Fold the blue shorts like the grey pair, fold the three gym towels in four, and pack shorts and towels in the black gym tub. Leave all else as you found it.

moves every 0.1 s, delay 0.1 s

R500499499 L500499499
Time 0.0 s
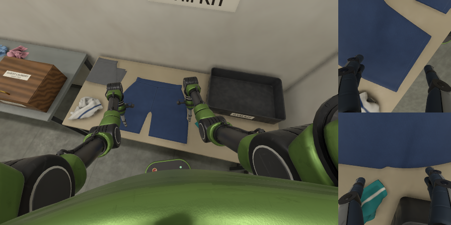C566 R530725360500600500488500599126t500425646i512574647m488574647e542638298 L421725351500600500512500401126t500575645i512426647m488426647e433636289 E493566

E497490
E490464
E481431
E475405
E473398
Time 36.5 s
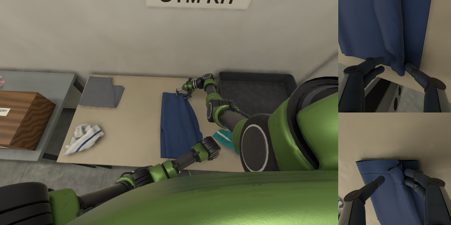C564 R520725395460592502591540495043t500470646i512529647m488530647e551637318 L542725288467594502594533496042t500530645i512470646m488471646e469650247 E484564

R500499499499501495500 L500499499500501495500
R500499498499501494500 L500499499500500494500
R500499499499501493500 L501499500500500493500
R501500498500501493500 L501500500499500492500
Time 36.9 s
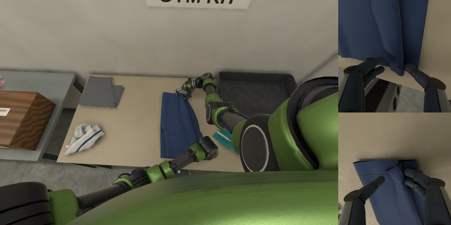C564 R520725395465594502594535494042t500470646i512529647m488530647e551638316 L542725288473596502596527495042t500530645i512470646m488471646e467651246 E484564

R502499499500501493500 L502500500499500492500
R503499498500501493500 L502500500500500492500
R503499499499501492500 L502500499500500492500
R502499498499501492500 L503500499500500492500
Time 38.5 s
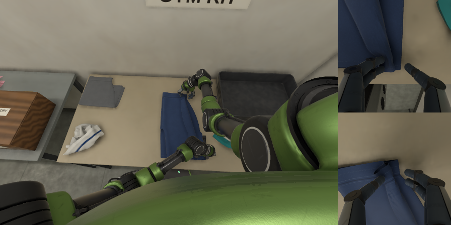C564 R528725394496600500599504489042t500470646i512529647m488530647e547642310 L550725288509600499599491495042t500530645i512470646m488471646e457653242 E484564

R514498498500501495500 L514498498500500496500
R515498498500501496500 L516498498500500497500
R515498498500501497500 L516499497500500498500
R514498498500501498500 L514499498500500498500
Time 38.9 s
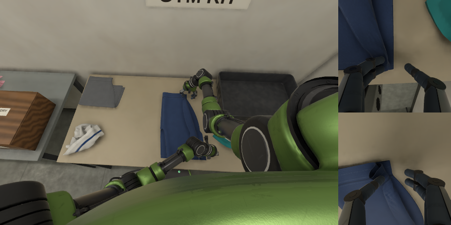C564 R533725394502600500599498488042t500470646i512529647m488530647e548643309 L555725288515599499599485495042t500530645i512470646m488471646e459653243 E484564

R513498498500501498500 L512499498500500498500
R510498498 L510498498
R507499498 L507499498
R504499499500500499500
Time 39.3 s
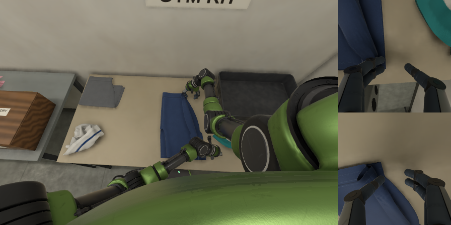C564 R537725393504600500599496487042t500470646i512529647m488530647e549643308 L560725288517599499598483495042t500530645i512470646m488471646e462652245 E484564

hold
hold
L500499499
hold
hold
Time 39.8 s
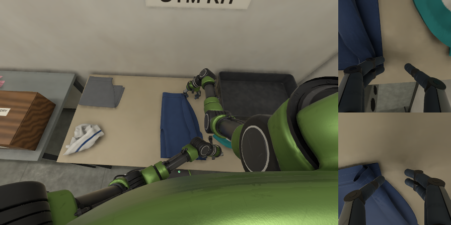C564 R539725393505600500599495487042t500470646i512529647m488530647e549643308 L561725288517599499598483495042t500530645i512470646m488471646e463652245 E484564

hold
R500497498 L497496500
R500495498 L493493500
R501492498500500499500 L488489501
R501490498 L485487501500500501500
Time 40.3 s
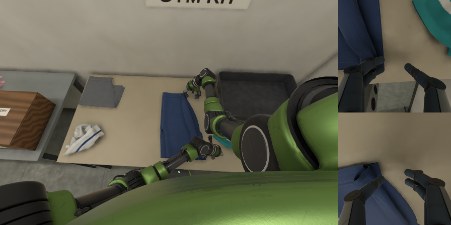C564 R539724393505600500599495487042t500470646i512529647m488530647e549643308 L560723288517599499598483495042t500530645i512470646m488471646e462652245 E484564

R502487498500500498500 L481484502500500502500
R502487497 L477482502
R502488497500501498500 L472484504500500502500
R502490496 L467488505500499502500
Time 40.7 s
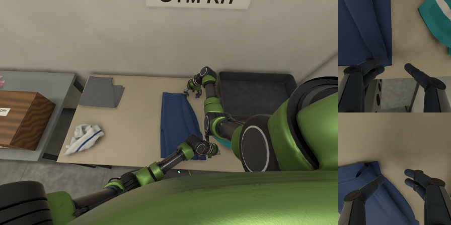C564 R540720393507600500599493487042t500470646i512529647m488530647e549644306 L553718289516599499599484495042t500530645i512470646m488471646e457653243 E484564

R502491495 L463491507500498503500
R502492493500500499500 L460493508
R502494491500500498500 L458494509500498503500
R502494489 L457495509500498503500
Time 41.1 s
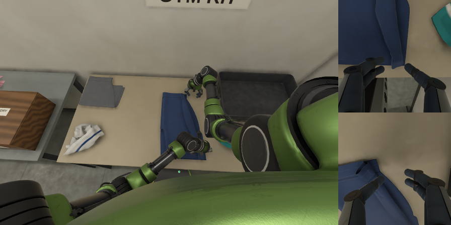C564 R541717391508600499599492486042t500470646i512529647m488530647e549645304 L541715292513599499599487497042t500530645i512470646m488471646e450655239 E484564

R502495487500500498500 L456495511500498503500
R502495485 L456496512500498503500
R501496484500500498500 L456497512500498502500
R501496483 L457497513500498502500
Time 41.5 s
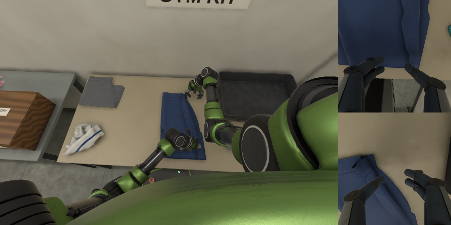C564 R542716387510600500599490486042t500470646i512529647m488530647e549647300 L526713296510599499599490499042t500530645i512470646m488471646e444655234 E484564

R500497482 L459498514500497503500
R500497481500500499500 L461498515
R499498480500500498500 L465499516500497503500
R499499478 L467499518500498503500
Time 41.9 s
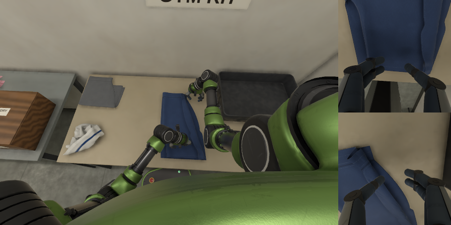C564 R542715382511599500598489486042t500470646i512529647m488530647e549650294 L512713301508600499600492502042t500530645i512470646m488471646e441655231 E484564

R497500475500500498500 L470501522500497503500
R495501470500500498500 L471502526501497503500
R492502464500500498500 L473504531501496502500
R490502460500500498500 L474506535501497503500
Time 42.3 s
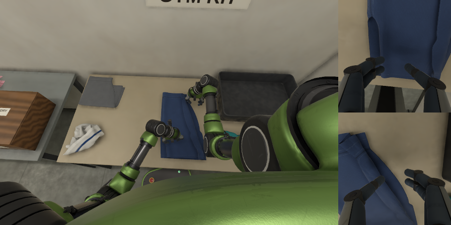C564 R541715373514599500598486486042t500470646i512529647m488530647e548652286 L501713309505600500600495505042t500530645i512470646m488471646e441656232 E484564

R489503457500500498500 L476508538500497502500
R489504456500500498500 L480510540500497503500
R489506458499500498500 L485511539500496502500
R490507461499500498500 L490512536501496502500
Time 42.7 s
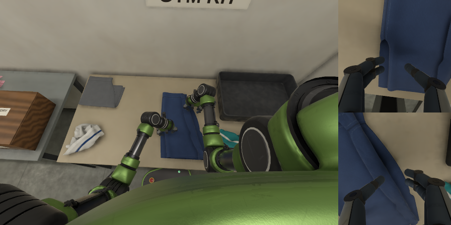C564 R537717359516599500598484486042t500470646i512529647m488530647e547655272 L494716323502600499600498509042t500530645i512470646m488471646e444655239 E484564

R491509468 L495514530
R493510473 L499516525
R494511480 L500517520500500501500
R496511484 L501517516
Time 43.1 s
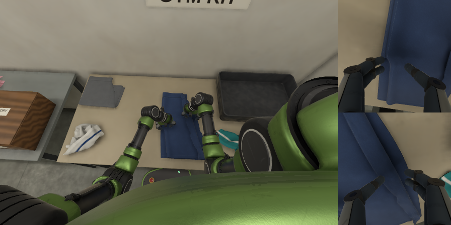C564 R535719349518598499597482486042t500470646i512529647m488530647e547655261 L492721333501600500599499512042t500530645i512470646m488471646e447654249 E484564

R497511488 L501514512
R498508491 L501511508
R498505494 L500506504
hold
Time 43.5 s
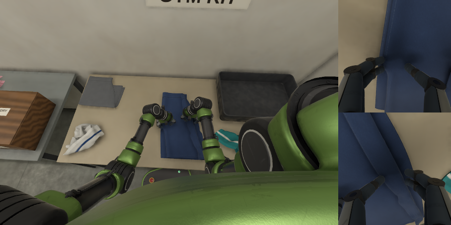C564 R534723344517598499597483486042t500470646i512529647m488530647e547655257 L492727338500600499599500512042t500530645i512470646m488471646e449652255 E484564

hold
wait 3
R500499500
R500500500
hold
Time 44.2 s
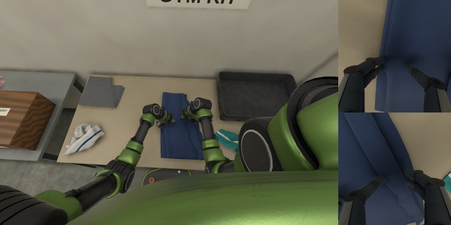C564 R533724344517598499597483486042t500470646i512529647m488530647e547655256 L492727338500600500599500512042t500530645i512470646m488471646e449652256 E484564

hold
R500499499
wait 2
L500500499
L500501499
hold
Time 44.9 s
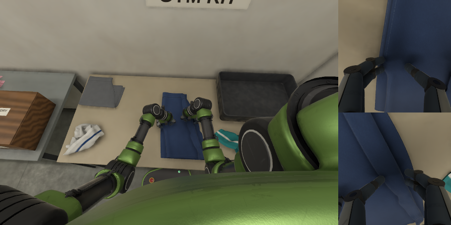C564 R534724344517598499597483486042t500470646i512529647m488530647e547655257 L492727338500600500599500512042t500530645i512470646m488471646e449652256 E484564

hold
L499500499
hold
L499501499
L500501499
L500501499
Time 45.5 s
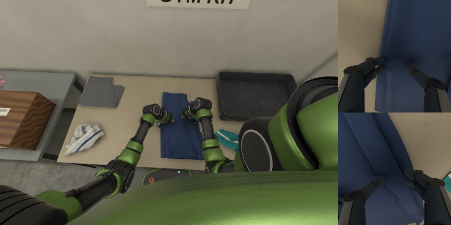C564 R534724344517598499597483486042t500470646i512529647m488530647e547655257 L492728338500600499599500512042t500530645i512470646m488471646e449652256 E484564

hold
L500500499
L500501499
hold
hold
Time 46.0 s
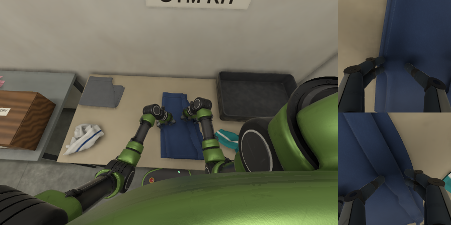C564 R534724344517598499597483486042t500470646i512529647m488530647e547655257 L492728338500600499599500512042t500530645i512470646m488471646e449652256 E484564

hold
L499500500
Lm500500501
hold
L500500499
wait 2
R500502499 L500501499
R501504499
R502506500 L500502499501500500500
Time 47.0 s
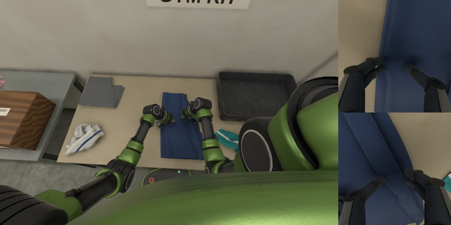C564 R534724344517598499597483486042t500470646i512529647m488530647e547655257 L492729338500600500599500512042t500530645i512470646m488471647e449652256 E484564

R502506500 L500503499
R502506500
R502506499 L499503498
hold
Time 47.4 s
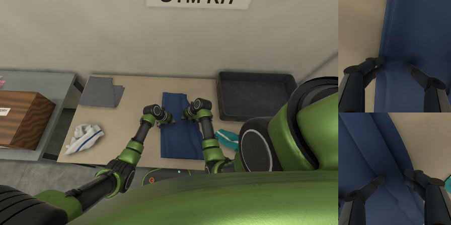C564 R534726344517598499598483486042t500470646i512529647m488530647e547655257 L492729338500600500599500512042t500530645i512470646m488471647e449652257 E484564

L499503499
R500500500
L500503499
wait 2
R503500500 Li500501500
R506500501 Li500501501
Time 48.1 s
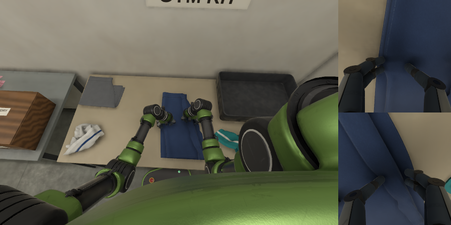C564 R535727345517598499598483486042t500470646i512529647m488530647e547655258 L492729339500600500599500512042t500530645i512471646m488471646e449652257 E484564

R510500501
R514499502
R516500502
R517500503
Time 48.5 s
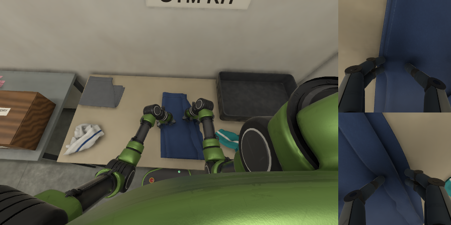C564 R538728345517599499598483486043t500470646i512529647m488530647e547655258 L492729339500600500599500512042t500530645i512471647m488471646e449652257 E484564

R517500503
R517499503
R517500503
R516500502
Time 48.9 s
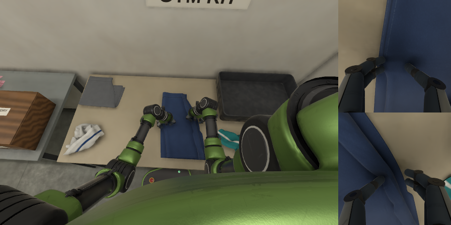C564 R543727346517599499598483486043t500470646i512529647m488530647e547655259 L492729339500600500599500512042t500530645i512471647m488471646e449652257 E484564

R514500502
R511500501 Li500500499
R506500501
hold
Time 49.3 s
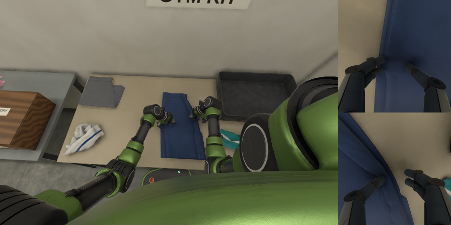C564 R548728347517599499598483486043t500470646i512529647m488530647e547656261 L492729339500600500599500512042t500530645i512471647m488471646e449652257 E484564

Rt500500499
hold
R500500499501499500500
Rt500501500
Lt500500501i500500501
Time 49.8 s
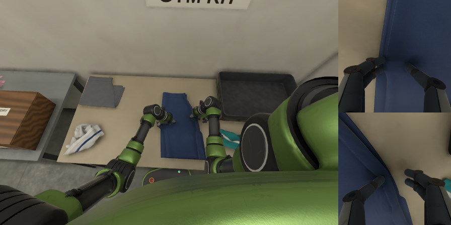C564 R549728347517599499598483487043t500469645i512529647m488530647e547656261 L492729339500600500599500512042t500530645i512471646m488471646e449652257 E484564

hold
Lm500499501
Rt500500501
R501500500
R503500500
R505500501
R509500501500501499500t500501500
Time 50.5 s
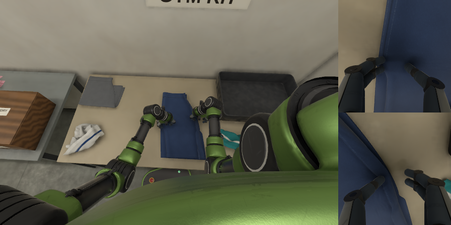C564 R549728348517599500598483487043t500470646i512529647m488530647e547656261 L492729339500600500599500512042t500530646i512471647m488471647e449652257 E484564

R512501502 Lt500500499
R515501502
R516501502 Li500499500
R517501502499500500500
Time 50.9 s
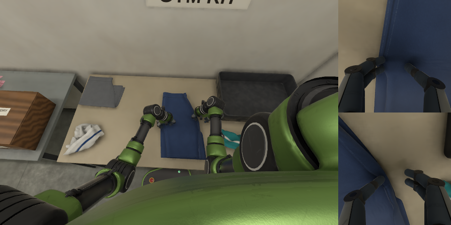C564 R553728348517598500598483486043t500469646i512529647m488530647e547656262 L492729339500600500599500512042t500530645i512471647m488471647e449652257 E484564

R517501502 Lm500500501
R516500502
R515500502 L499503498
R515500502
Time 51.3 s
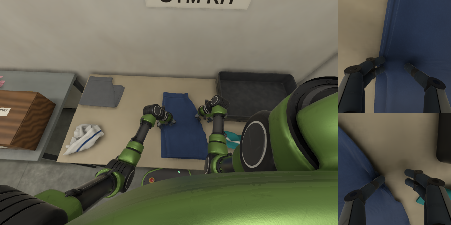C564 R559728349517599499598483486042t500470646i512529647m488530647e547655264 L492729339500600500599500512042t500530645i512471647m488471647e449652257 E484564

R515500502
R513499501t500499500
R509499501
R505499500
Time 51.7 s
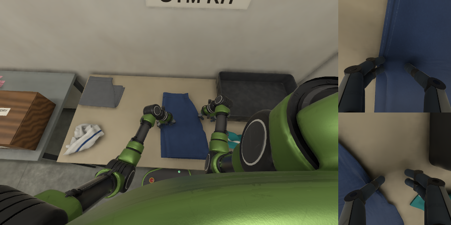C564 R564728350517599499598483486042t500470646i512529647m488530647e548655266 L492729339500600500599500512042t500530645i512471647m488471647e449652257 E484564

Li500500499
hold
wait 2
R500498499 L499501498
R500492499e500492500 L499495498i500500501e500492500
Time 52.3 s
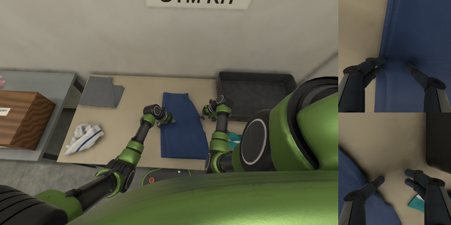C564 R565728350517598499598483486043t500469646i512529647m488530647e548655267 L492729339500600500599500512042t500530645i512471646m488471647e449652257 E484564

R500483499e500483500 L499486498e500483500
R499474499e500475500 L500476499e500475500
R499467499e500473499 L500468499e499473499
R499467498e500473499 L500467498m500500499e500474499
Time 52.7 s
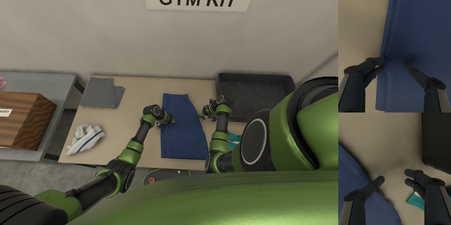C564 R569725350517598499598483486043t500469646i512529647m488530647e552653266 L496727338500600500599500512042t500530645i512471647m488471647e452649256 E484564

R500470499e500474500 L499470498e500474500
R500474499e500474500 L499474499e500474501
R500475499e500474501 L499475500e500474501
R499474499e500474500 L500474500e500474501
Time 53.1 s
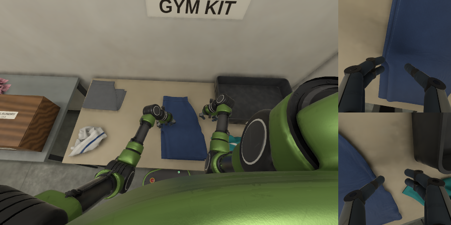C565 R568725346517598499598483486043t500469646i512529647m488530647e551654262 L495727334500600500599500512042t500530645i512471647m488471647e451650252 E484564

R499477499e500474501 L500476499e500474501
R499484499e500477501 L500483499e501477502
L499492498
hold
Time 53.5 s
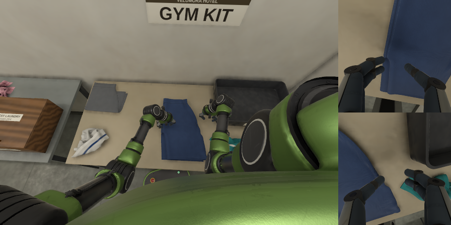C564 R568725351517598499597483485043t500469646i512529647m488530647e550653267 L495727340500600500599500511042t500530645i512471647m488471646e450650258 E484564

hold
hold
hold
hold
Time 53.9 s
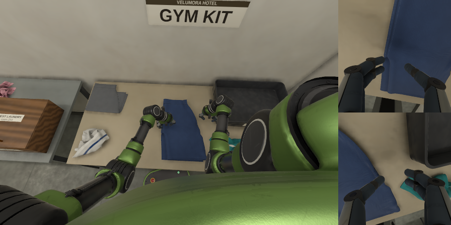C564 R565729345517598499598483486043t500469646i512529647m488530647e548656262 L492730334500600500599500512042t500530645i512471647m488471646e448652252 E484564

R499498499
R497498499 L497499498500499500500 B500499498
R494499500500499500500 L494499497 B501498495
R491499500 L491499496500498500500 B502498492
R488500501500498500500 L489500495500498500500 B503497490
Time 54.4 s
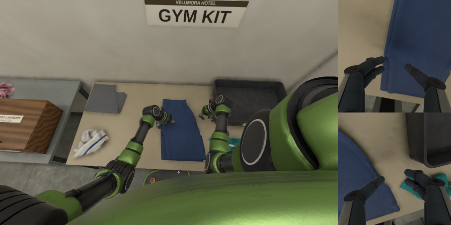C564 R564728346517598499598483486043t500469646i512529647m488530647e548656262 L491730334500600500599500512042t500530645i512471647m488471646e448652251 E484564

R485499501501497500500 L486500494500497500500 B503497488
R481499501501496500500 L483500493500497500500 B503496486
R479499501500496500500 L481499492500496500500 B503495483
R476499501500496500500 L479499490501496500500 B504494481
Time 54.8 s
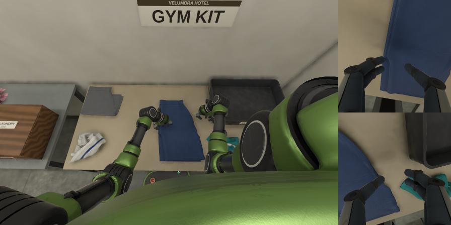C564 R567728349517598499598483488043t500469646i512529647m488530647e554656264 L494730336500600500599500514042t500530645i512471647m488471646e452653253 E484564

R475499501500495500500 L477500489500495500500 B504494480
R473499501500495500500 L476500488500495500500 B505494479
R471499500500494500500 L474499488500494500500 B505493478
R469499500500494500500 L474499486500494501500 B505493476
